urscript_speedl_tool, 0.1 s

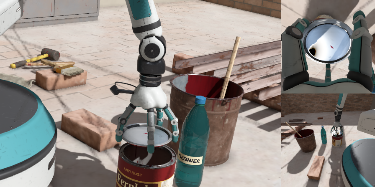R 74 557 1200, 4 100 0, 91 -4 42, 146, tips 0 -82 147, 93 -30 144, 48 65 147, -47 65 147, -93 -30 144. Camera 792, 4 34 94, 99 -10 0

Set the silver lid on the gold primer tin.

speedl(in_tool([-0.063, -0.001, 0.038, 0.06, 0.05, 0.04]), a=5)
rq_move(43)
set_thumb([0.000, 0.000, 0.000])
set_index([0.000, 0.000, 0.000])
set_middle([0.000, 0.000, 0.000])
set_ring([0.000, 0.000, 0.000])
set_little([0.000, 0.000, 0.000])
